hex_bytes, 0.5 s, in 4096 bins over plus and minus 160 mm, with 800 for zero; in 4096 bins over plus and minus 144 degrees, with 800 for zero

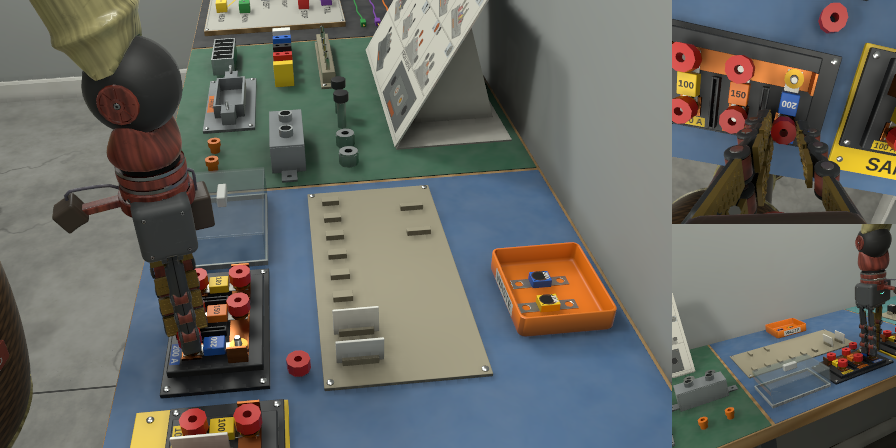R -181 527 571, 1 100 0, 32 0 -95, 23. Camera 583, -2 57 82, 100 4 0

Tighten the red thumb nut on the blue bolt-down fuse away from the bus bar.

8068008027FC802B91DBE
